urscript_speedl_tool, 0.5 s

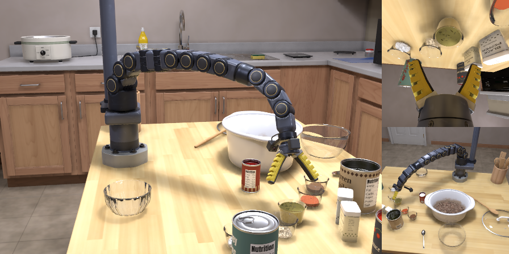R 247 394 946, 7 88 -47, 99 0 15, 76. Camera 1256, 0 27 96, 100 0 0

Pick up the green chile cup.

speedl(in_tool([0.017, 0.004, 0.036, -0.01, 0.05, 0.00]), a=5)
rq_move(37)
